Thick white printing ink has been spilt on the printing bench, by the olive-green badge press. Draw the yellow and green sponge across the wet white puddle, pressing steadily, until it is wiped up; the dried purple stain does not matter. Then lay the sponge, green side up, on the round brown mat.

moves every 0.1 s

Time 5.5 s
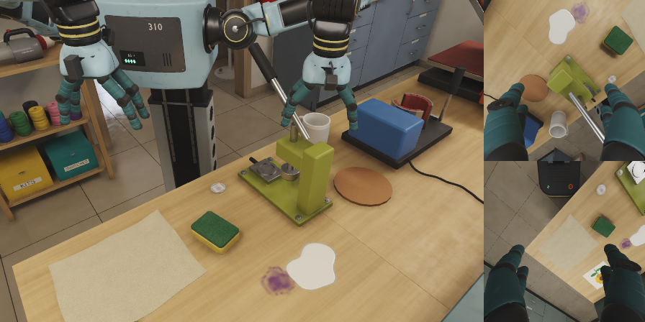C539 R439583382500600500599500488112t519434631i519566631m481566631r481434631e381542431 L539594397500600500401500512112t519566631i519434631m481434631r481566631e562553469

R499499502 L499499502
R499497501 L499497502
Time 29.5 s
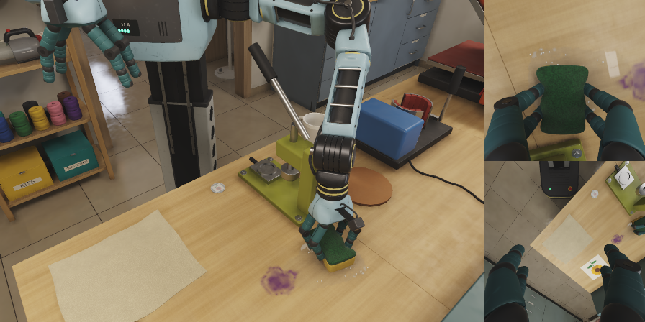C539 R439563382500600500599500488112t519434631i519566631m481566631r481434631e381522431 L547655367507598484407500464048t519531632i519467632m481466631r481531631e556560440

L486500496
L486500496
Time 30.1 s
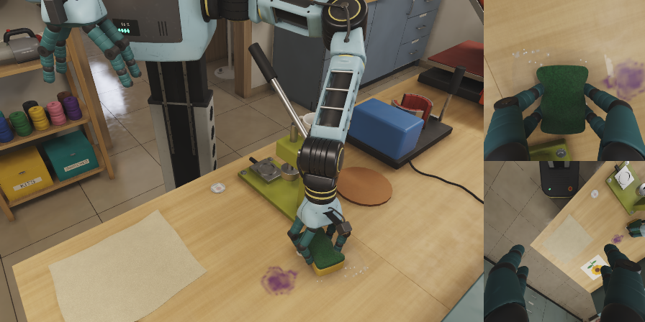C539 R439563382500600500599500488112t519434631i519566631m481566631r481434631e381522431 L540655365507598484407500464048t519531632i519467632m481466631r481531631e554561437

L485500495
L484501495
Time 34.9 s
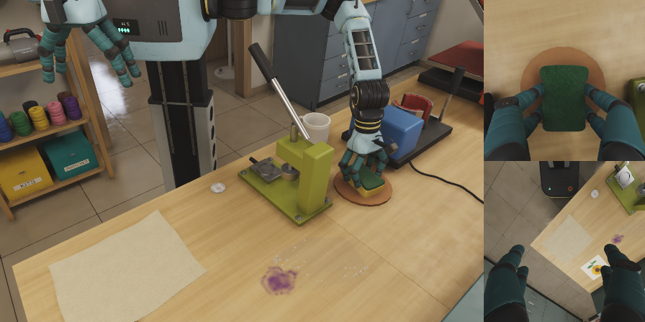C539 R439563382500600500599500488112t519434631i519566631m481566631r481434631e381522431 L578652420508599485411500454048t519531632i519468632m481467631r481533632e563560495

L500500501
Li500505499
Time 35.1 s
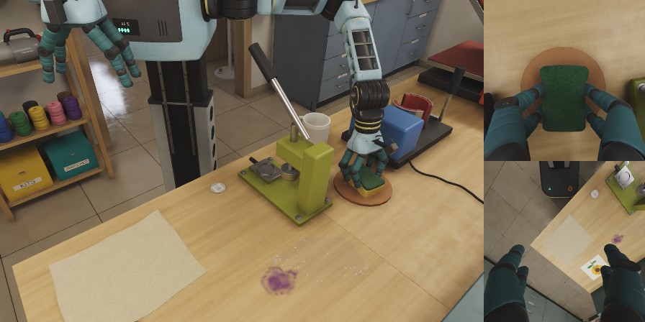C539 R439563382500600500599500488112t519434631i519566631m481566631r481434631e381522431 L578652420508599485411500454048t519531632i519468632m481467631r481533632e563560495

Lt500502500i500499500m500500501r500501500
Lt500511500i500490500m500490500r500510500
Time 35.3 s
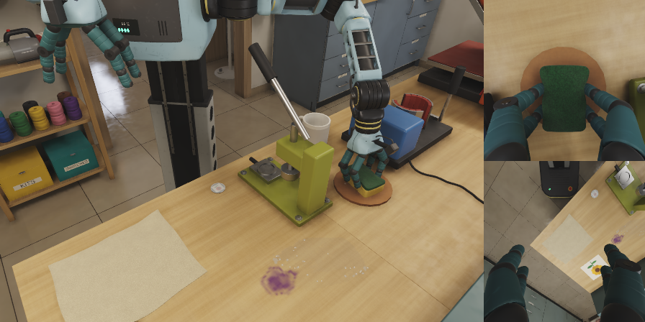C539 R439563382500600500599500488112t519434631i519566631m481566631r481434631e381522431 L578652420508599485411500454052t519534632i519466632m481466632r481534632e563560495

Lt500517500i500484500m500484500r500516500
Lt500516499i500485499m500485499r500515499
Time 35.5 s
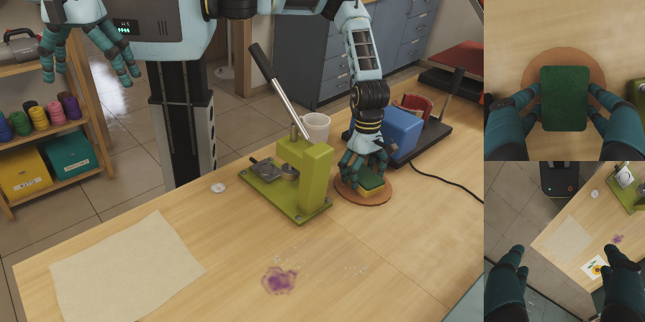C539 R439563382500600500599500488112t519434631i519566631m481566631r481434631e381522431 L578652420508599485411500454071t519545632i519457632m481456632r481543632e563560495

Lt500510499
Lt500503499i500495499m500496499r500505499
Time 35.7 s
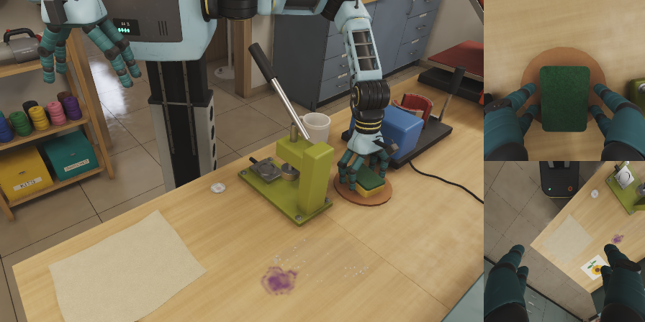C539 R439563382500600500599500488112t519434631i519566631m481566631r481434631e381522431 L578652420508599485411500454084t519551631i519451631m481450631r481550631e563560495

Lr500501500
L499497501
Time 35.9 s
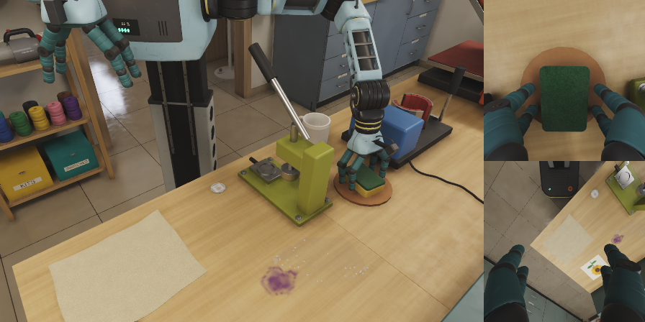C539 R439563382500600500599500488112t519434631i519566631m481566631r481434631e381522431 L578652420508599485411500454084t519550631i519450631m481450631r481550631e563560495

L498489502
L497478504t500505500i500495500m500494500r500505500
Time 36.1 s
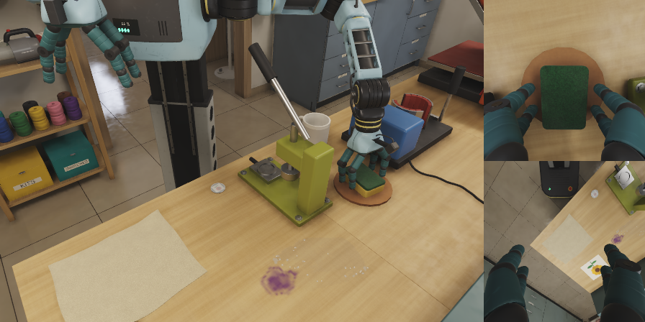C539 R439563382500600500599500488112t519434631i519566631m481566631r481434631e381522431 L578651420508599485411500454084t519550631i519450631m481450631r481550631e563560495

L494466506t500508500i500492500m500492500r500508500e494498519
L491458508e492498523
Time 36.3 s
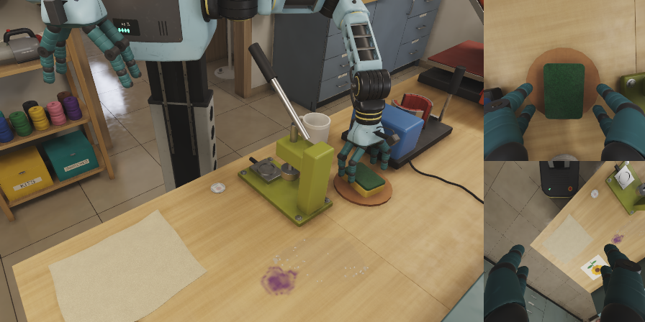C539 R439563382500600500599500488112t519434631i519566631m481566631r481434631e381522431 L577645421508598485411500454095t519556631i519445631m481445631r481555631e562560498

L487452509
L486451510
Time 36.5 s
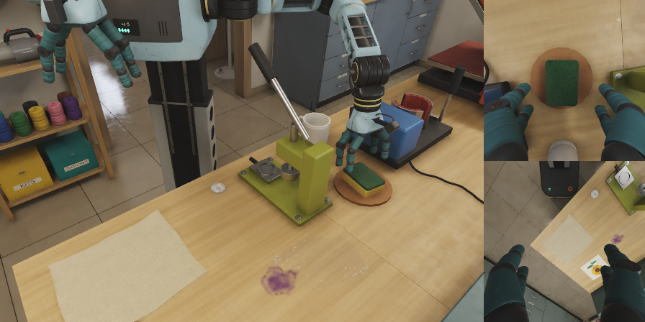C539 R439563382500600500599500488112t519434631i519566631m481566631r481434631e381522431 L575636423508598484411500454099t519558631i519442631m481443631r481557631e561559503

L487455508
L490463506e495497511
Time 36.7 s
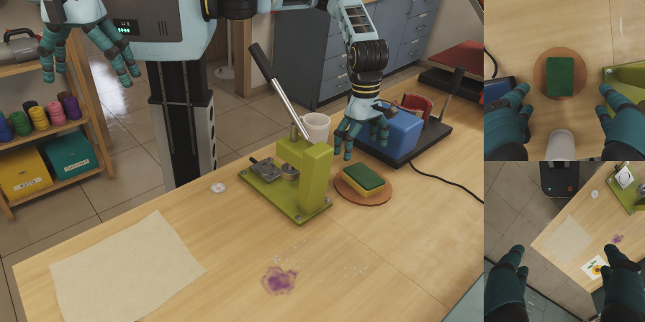C539 R439563382500600500599500488112t519434631i519566631m481566631r481434631e381522431 L574631424508598484411500454100t519558631i519442631m481443631r481558631e559558506

L493476504e497501505
L496487502e499501502
